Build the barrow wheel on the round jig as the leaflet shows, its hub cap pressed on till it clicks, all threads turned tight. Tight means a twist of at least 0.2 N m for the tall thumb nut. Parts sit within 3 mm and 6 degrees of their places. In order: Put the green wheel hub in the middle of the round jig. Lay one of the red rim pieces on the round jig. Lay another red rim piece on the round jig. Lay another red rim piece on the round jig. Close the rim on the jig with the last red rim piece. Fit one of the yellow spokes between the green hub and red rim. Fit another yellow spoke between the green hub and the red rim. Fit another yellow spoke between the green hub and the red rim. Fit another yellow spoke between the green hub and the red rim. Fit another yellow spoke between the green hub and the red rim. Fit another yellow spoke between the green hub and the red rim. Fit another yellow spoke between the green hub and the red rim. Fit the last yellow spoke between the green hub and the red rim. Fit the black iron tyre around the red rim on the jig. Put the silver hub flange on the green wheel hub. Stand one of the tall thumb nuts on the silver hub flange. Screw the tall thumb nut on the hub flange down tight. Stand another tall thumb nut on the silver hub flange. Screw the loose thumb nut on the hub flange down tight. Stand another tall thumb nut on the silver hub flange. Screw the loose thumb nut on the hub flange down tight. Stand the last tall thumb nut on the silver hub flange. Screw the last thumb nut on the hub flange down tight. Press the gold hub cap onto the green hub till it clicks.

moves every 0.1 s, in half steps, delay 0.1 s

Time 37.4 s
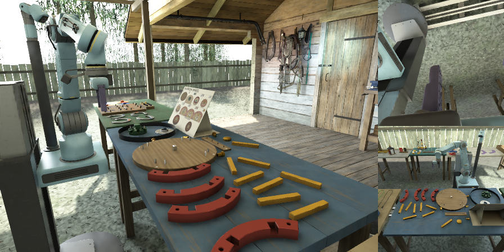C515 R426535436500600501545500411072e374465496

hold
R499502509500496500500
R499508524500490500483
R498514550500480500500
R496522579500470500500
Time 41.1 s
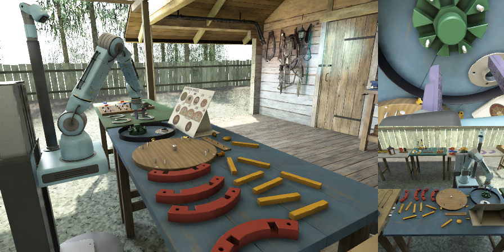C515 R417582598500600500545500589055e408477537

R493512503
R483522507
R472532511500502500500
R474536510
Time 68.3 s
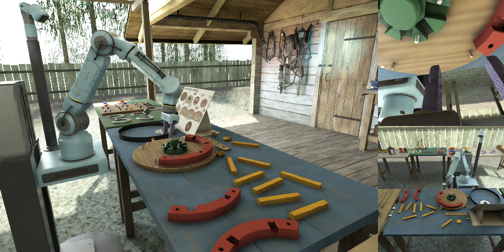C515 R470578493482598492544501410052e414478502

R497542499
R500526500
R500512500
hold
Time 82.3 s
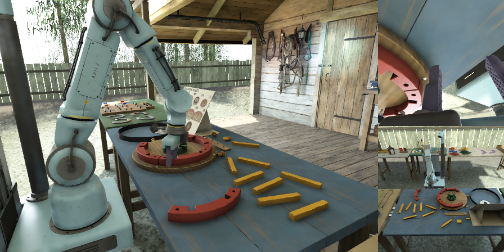C515 R486585437491599504458500409052e450468410

R559502441497582497500
R560502440497584497500
R559500436497586497500
R560500438497584497500
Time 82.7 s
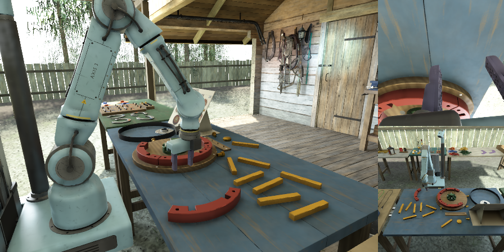C515 R498585426495600505416499446052e453469408

R560502438495582498500
R560502438496584500500e532514498
R557500437496586500500e534516500
R557500437496584500500
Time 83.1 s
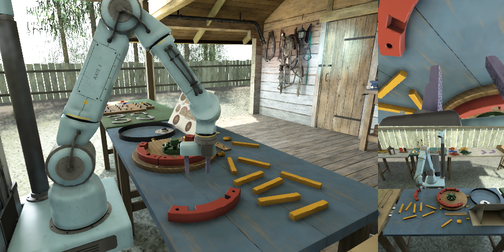C515 R513585410500600503401499516052e461473408

R559502441496582501500
R552506446496576501500
R542514454498562501500
R527518470498540501500
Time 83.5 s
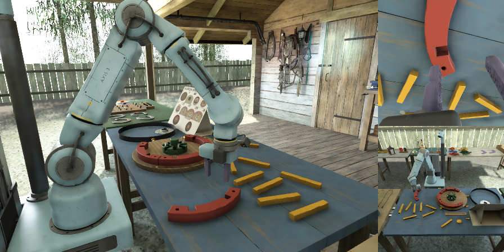C515 R525586398500600500428500569052e470478411

R513518484498520501500
R505512496
hold
hold
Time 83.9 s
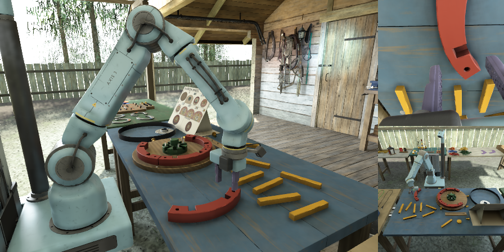C515 R528589395499600500439500579052e473480411

hold
R494510496
R486524491502502499500
R480538486
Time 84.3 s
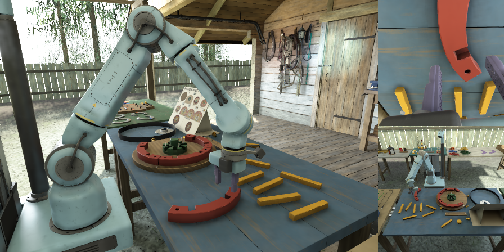C515 R527591394499600500439500579052e473480411

R477544485
R483546489499500498500
R490544497
R496534501
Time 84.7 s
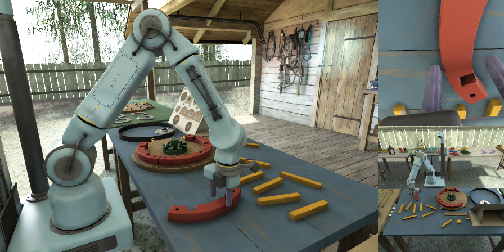C515 R523602392500600500439500579052e479484409

R499524503500500500460
R498514501500500500460
R500504500500500500460
R500500500500500500460
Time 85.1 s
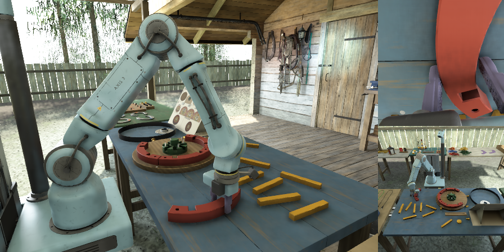C515 R523605392500600500439500579039e481485409

R500500500500500500490
R500498500500500500490
R500496500500500500490
R500482500
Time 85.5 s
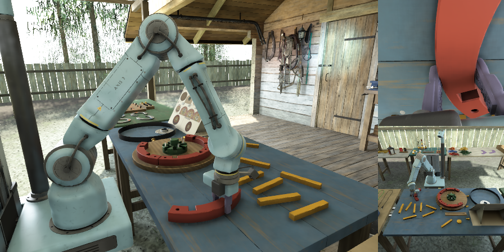C515 R523605392500600500439500579037e481485408

R499464503
R495440510500494500500
R491426521500486500500e443460503
R478438547501472502500e440462506
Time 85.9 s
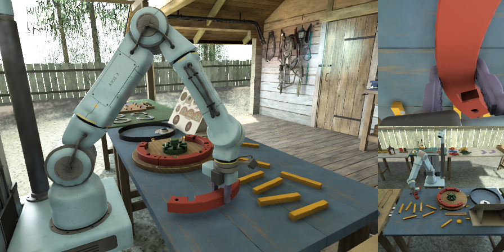C515 R522595393501600500437500577037e475481410

R465460576501456502500
R458478596500446500500
R454484602500440500500
R452488602500438500500
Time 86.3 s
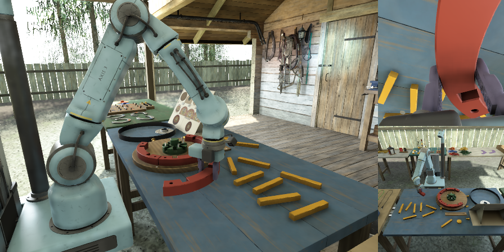C515 R514587410501600500414500551037e462474412

R451488607500438500500
R451488607499438503500
R453488604499438503500
R454488604500438500500
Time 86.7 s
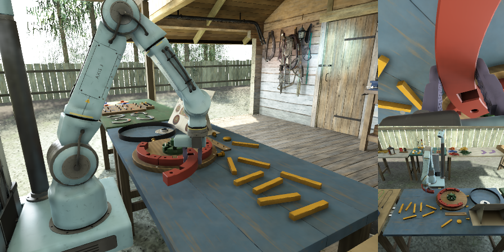C515 R502584437500600500400500498037e452471419

R452488602500440500500
R453488604501440502500
R453488606501438502500
R453488604500438500500
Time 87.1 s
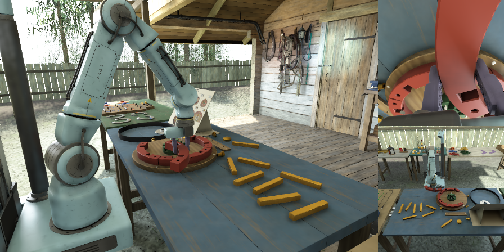C515 R492582456500600500409500459037e448471423

R451488607500438500500
R453488604500438500500
R454488604500438500500e502514533
R453488604500438500500
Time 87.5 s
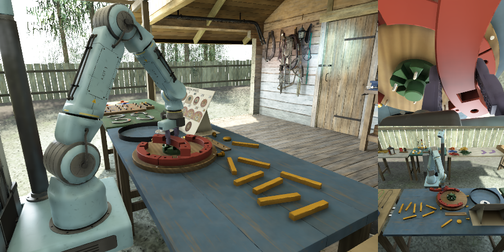C515 R480579483500600500444500417037e446473432

R453488604500440500500
R453488604500440500500
R453488604500438500500
R451488605500438500500
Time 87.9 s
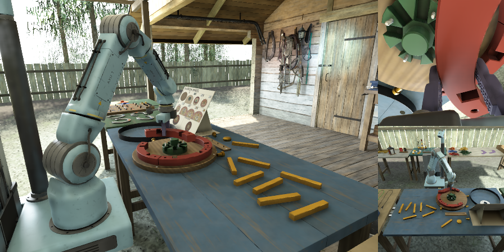C515 R469577506500600500488500401037e447478443

R451488605500438500500
R453488604500438500500
R454490604500438500500
R456496596500444500500
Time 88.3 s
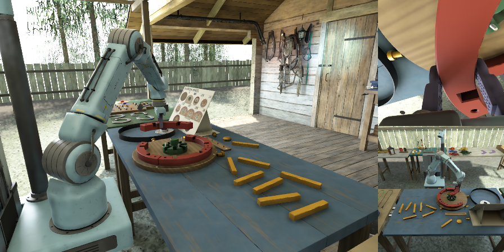C515 R460574526499600499530500405037e447485453

R462504584502450499500
R475524557502466499500
R486544531500482500500
R496556512
